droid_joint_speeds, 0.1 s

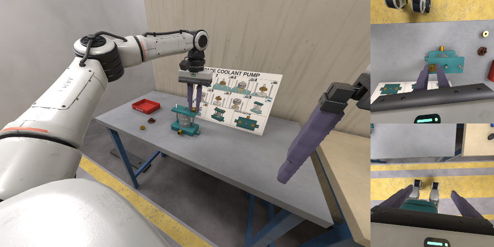R joints 125 24 -80 103 -52 104 -93, 318 -61 242, 0 0 -100, 0 -100 0, 128. L joints -60 140 64 63 113 -95 -144, 559 346 140, 0 0 -100, -29 96 0, 23. Torso joints 281. Base. Camera 138 56 408, 64 52 -57, 63 -78 0

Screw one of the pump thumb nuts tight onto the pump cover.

[0.00, 0.00, 0.00, 0.00, 0.00, 0.00, 0.00, 0.00, -0.02, 0.00, 0.03, -0.02, -0.01, -0.02, -0.60, 0.73, 0.000, 0.000, 0.000, 0.00]
